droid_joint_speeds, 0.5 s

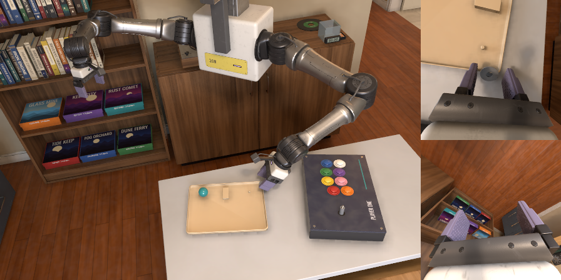R joints 115 56 -102 93 105 -97 122, 534 -360 1090, 1 2 -100, 100 7 2, 94. L joints 77 73 -92 102 -76 50 -41, 512 368 860, 27 -48 -84, -87 -49 0, 50. Torso joints 336. Base. Camera 1331 727 1860, -62 -43 -66, -50 86 -10

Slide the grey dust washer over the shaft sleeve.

[0.00, 0.00, 0.00, 0.00, 0.00, 0.00, 0.00, 0.00, -0.06, -0.02, -0.01, -0.04, 0.00, -0.06, -0.05, 0.47, 0.000, 0.000, 0.000, 0.000]
